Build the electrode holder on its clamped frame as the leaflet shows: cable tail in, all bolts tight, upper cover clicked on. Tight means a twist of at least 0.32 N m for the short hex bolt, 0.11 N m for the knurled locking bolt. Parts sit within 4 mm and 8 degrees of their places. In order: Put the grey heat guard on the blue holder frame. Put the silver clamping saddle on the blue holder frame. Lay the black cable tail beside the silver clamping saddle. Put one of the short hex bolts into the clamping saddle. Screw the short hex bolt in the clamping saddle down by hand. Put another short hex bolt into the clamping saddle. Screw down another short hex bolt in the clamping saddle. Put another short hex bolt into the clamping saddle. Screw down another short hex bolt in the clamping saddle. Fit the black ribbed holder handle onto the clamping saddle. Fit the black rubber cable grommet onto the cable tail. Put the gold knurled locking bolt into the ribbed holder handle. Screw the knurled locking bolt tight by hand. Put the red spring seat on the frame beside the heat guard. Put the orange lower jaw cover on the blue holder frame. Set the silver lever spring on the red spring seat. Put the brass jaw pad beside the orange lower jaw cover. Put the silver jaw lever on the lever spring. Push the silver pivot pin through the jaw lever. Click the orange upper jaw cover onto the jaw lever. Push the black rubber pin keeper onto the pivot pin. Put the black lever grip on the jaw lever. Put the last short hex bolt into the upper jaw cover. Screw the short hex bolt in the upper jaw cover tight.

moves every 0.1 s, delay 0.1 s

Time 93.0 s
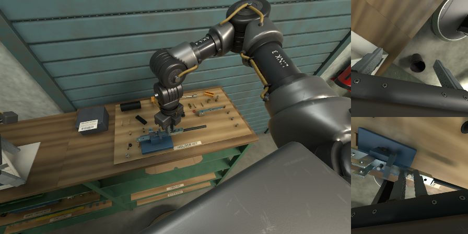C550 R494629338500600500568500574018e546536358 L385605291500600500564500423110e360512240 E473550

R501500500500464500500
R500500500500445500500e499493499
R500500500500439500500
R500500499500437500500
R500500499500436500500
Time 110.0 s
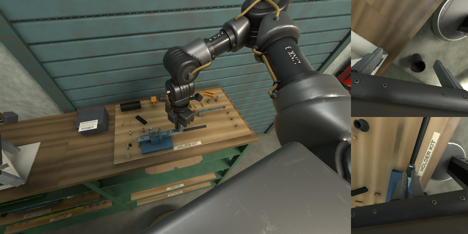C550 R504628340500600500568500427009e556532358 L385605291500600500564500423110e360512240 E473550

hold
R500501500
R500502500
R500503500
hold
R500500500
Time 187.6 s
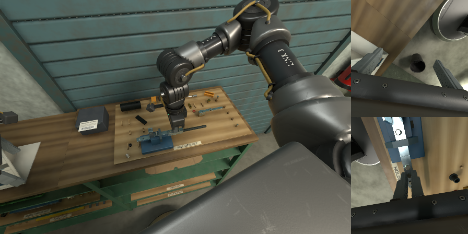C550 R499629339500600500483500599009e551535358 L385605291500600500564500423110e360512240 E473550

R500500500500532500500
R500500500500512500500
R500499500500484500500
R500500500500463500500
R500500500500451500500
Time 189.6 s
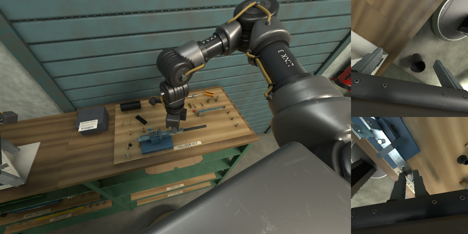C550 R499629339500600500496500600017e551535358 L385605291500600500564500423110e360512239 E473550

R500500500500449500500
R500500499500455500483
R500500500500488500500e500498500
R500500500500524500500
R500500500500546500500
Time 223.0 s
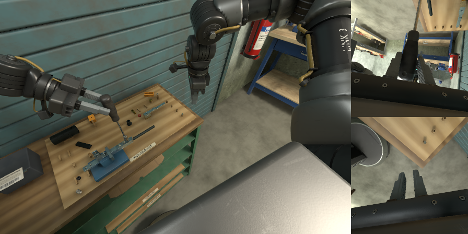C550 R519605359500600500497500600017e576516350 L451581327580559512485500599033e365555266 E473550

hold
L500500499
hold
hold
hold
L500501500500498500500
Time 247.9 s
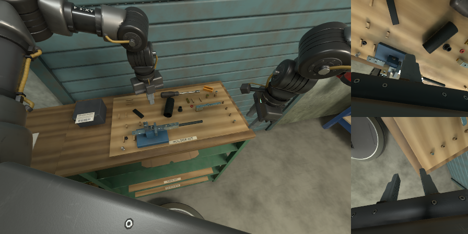C552 R564613333492599511502489599051e614520294 L469614357502600499591498541000e409524338 E514552

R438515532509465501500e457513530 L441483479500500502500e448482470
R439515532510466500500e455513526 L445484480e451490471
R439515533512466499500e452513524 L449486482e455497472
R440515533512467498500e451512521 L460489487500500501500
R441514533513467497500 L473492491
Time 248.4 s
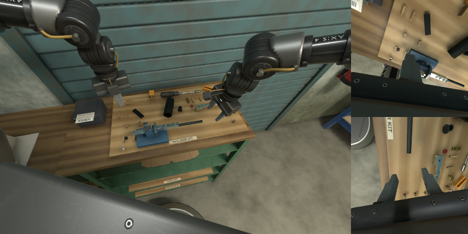C552 R534621349483597519446475580051e590526308 L441606347501600500591499541000e385519324 E514552

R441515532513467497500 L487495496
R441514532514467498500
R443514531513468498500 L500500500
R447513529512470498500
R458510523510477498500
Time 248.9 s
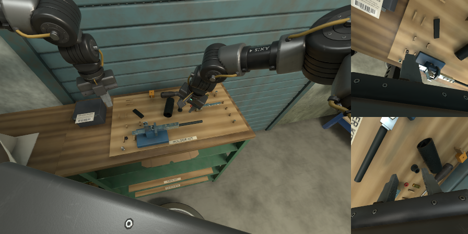C552 R508627363475593527414466538051e570533313 L436604346500600500591500541000e382519322 E514552

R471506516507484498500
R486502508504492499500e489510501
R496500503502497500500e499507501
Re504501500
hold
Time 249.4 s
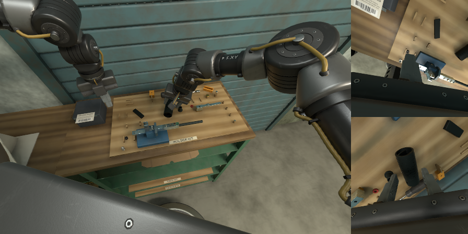C552 R495631370471591529407466512051e559540314 L436604346500600500591500541000e383519322 E514552

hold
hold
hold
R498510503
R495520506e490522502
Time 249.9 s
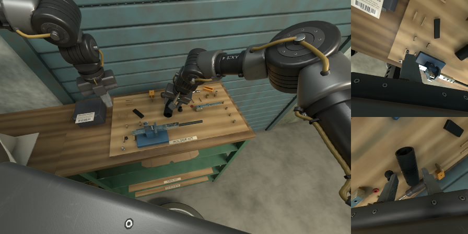C552 R495630370471591530407466512051e559539314 L436604346500600500591500541000e383519322 E514552

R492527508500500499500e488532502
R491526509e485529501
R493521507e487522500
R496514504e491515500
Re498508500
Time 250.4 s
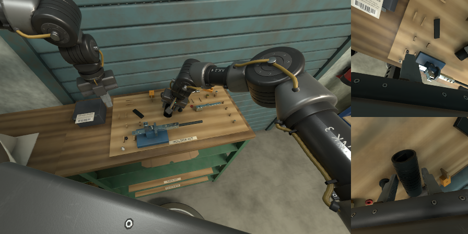C552 R491641374471591529406467512051e553551314 L436604345500600500591500541000e382519322 E514552

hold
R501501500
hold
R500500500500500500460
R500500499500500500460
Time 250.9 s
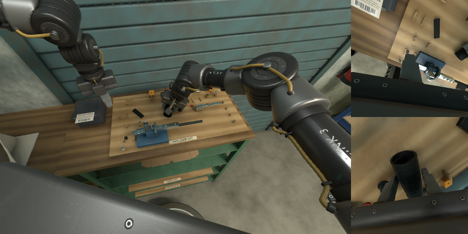C552 R491643375471591530406467512051e552553314 L436604346500600500591500541000e382519322 E514552

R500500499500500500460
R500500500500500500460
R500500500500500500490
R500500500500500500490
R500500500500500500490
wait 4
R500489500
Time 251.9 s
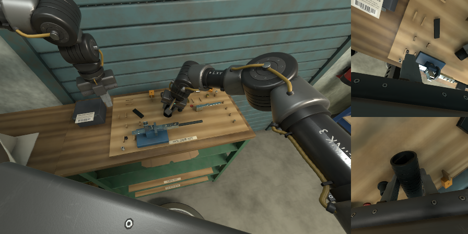C552 R491643375471591530406467512042e552553314 L436604346500600500591500541000e382519322 E514552

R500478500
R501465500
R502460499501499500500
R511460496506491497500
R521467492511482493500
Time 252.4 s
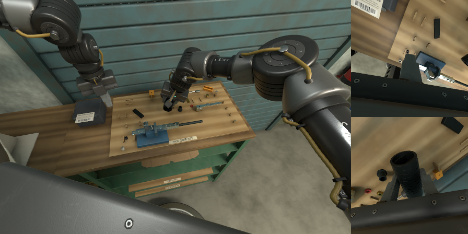C552 R491629374471591531406467510042e554545314 L436604346500600500591500541000e382519322 E514552

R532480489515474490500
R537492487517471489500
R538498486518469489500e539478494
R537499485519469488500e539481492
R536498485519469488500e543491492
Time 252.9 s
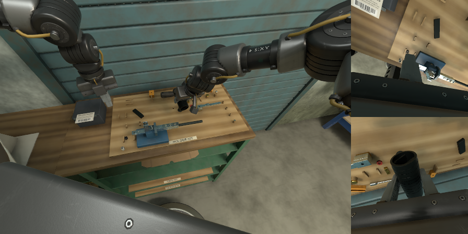C552 R509622368470585544411492454042e575529311 L436604346500600500591500541000e382519322 E514552

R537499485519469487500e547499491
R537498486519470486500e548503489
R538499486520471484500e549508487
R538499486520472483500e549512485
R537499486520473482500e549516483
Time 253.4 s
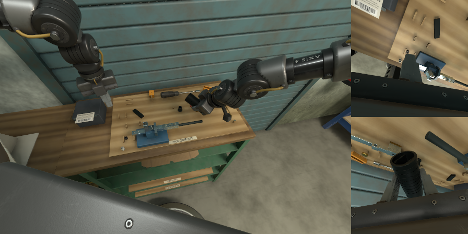C552 R526622361466577554443529423042e594529307 L436604345500600500591500541000e382519322 E514552

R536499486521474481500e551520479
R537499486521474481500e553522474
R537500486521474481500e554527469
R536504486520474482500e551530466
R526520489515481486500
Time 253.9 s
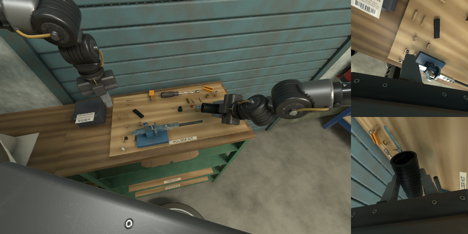C552 R546622353462567564500569428042e625542292 L436604346500600500591500541000e382519322 E514552

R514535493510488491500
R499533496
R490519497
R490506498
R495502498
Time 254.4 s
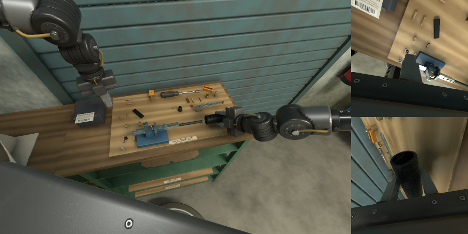C552 R547633351461564566513575435042e629554289 L436604345500600500591500541000e382519322 E514552

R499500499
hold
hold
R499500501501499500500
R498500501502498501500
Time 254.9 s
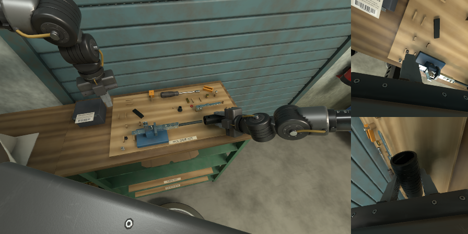C552 R547633351461564566513575435042e628554290 L436604345500600500591500541000e382519322 E514552

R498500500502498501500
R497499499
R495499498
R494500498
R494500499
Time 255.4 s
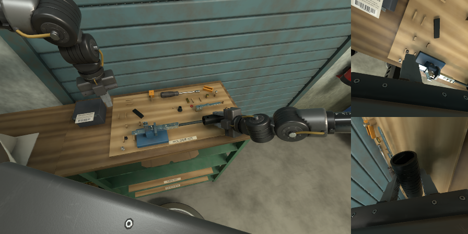C552 R545633351459562566514576437042e628556290 L436604346500600500591500541000e382519322 E514552

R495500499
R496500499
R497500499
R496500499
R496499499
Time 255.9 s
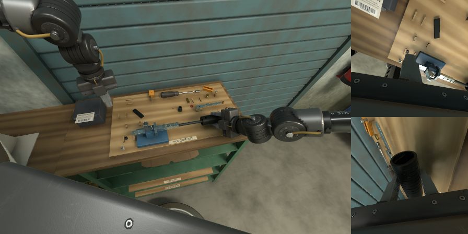C552 R543634351459563566514576437042e626556291 L436604346500600500591500541000e382519322 E514552

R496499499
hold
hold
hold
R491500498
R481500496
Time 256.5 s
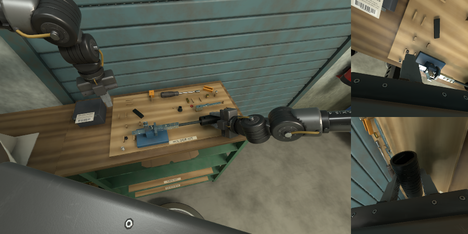C552 R542633350459563566514576437042e626556292 L436604346500600500591500541000e382519322 E514552

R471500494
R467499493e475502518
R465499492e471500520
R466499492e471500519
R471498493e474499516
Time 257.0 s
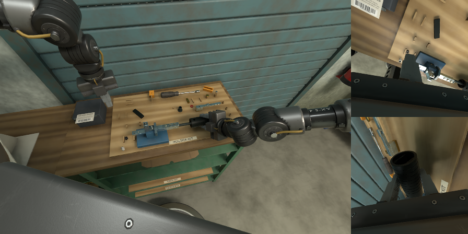C552 R528634348459563566514576437042e616558299 L436604346500600500591500541000e382519322 E514552

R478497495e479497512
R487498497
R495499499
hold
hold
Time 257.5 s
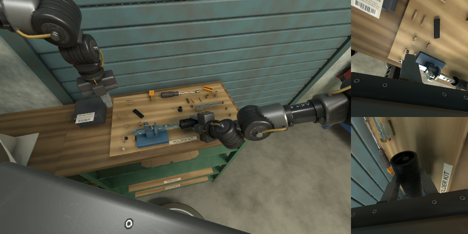C552 R519633346459563566514576437042e607557305 L436605346500600500591500541000e383519322 E514552

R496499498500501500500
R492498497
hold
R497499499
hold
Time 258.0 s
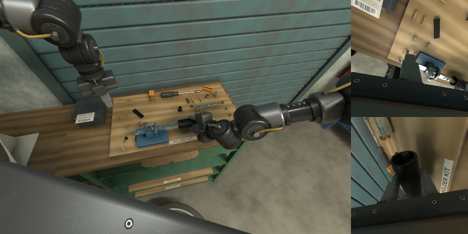C552 R517633345460563567513576437042e605557306 L436605346500600500591500541000e383519322 E514552

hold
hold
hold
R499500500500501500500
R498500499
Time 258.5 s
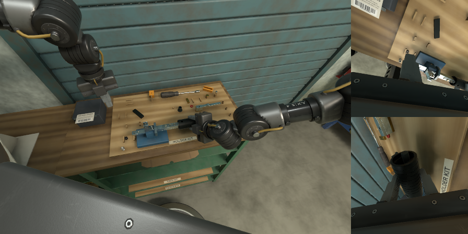C552 R517633345459563567513576437042e604557306 L436605346500600500591500541000e382519322 E514552

R496500499
R495499499
R495499499
R497499499
hold
